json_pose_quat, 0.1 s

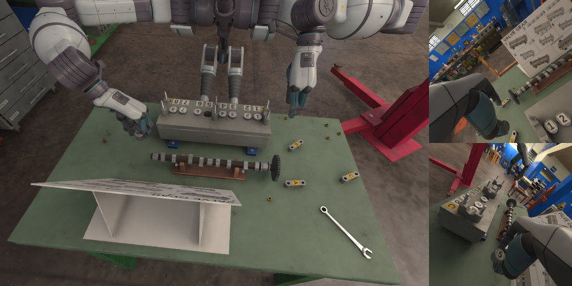R 741 -240 115, 8 -1 -100, 11 99 0, 13, tips 22 34 153, 23 81 154, 9 56 79. L 668 245 223, 0 10 -100, -100 1 0, 25, tips 22 -26 153, 22 -90 155, 8 -54 93. Base. Camera 1171 38 651, -61 -3 -79, -9 100 3
{"right": {"position": [0.741, -0.240, 0.115], "rotation": [0.042, 0.057, 0.997, -0.004], "gripper": 0.013, "thumb": [0.022, 0.034, 0.153], "index": [0.023, 0.081, 0.154], "middle": [0.009, 0.056, 0.079]}, "left": {"position": [0.668, 0.245, 0.223], "rotation": [0.035, -0.704, 0.709, 0.035], "gripper": 0.025, "thumb": [0.022, -0.026, 0.153], "index": [0.022, -0.090, 0.155], "middle": [0.008, -0.054, 0.093]}, "base": [0.000, 0.000, 0.000]}

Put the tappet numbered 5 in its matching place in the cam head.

{"right": {"position": [0.744, -0.208, 0.123], "rotation": [0.045, 0.140, 0.989, -0.004], "gripper": 0.000, "thumb": [0.022, 0.044, 0.151], "index": [0.025, 0.071, 0.152], "middle": [0.009, 0.056, 0.078]}, "left": {"position": [0.668, 0.245, 0.222]}}
